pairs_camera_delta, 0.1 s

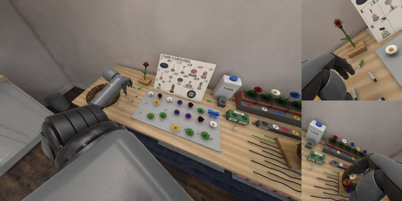R 552 121 198, 0 64 76, 71 -54 46, 96, tips 17 -13 122, 29 106 123, 6 107 125, -18 107 121. L -172 -86 757, 0 64 76, -26 74 -62, 63, tips 16 -7 123, 27 -86 125, 6 -86 124, -13 -40 66. Base. Head 45 50. Camera 649, 0 -64 -77

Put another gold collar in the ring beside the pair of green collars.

R: position x=+0 y=+0 z=+0 thumb thumb_x=+0 thumb_y=+0 thumb_z=+0 | L: position x=+41 y=+6 z=-5 rotation rx=+0.0 ry=-5.5 rz=-6.5 grip=+1 thumb thumb_x=+0 thumb_y=+0 thumb_z=+0 index index_x=+0 index_y=-1 index_z=-1 middle middle_x=+0 middle_y=+0 middle_z=+0 ring ring_x=+0 ring_y=+0 ring_z=+0 | base forward=+0 left=+0 turn_left=+0.0 | head pan=-0.1 tilt=+0.0
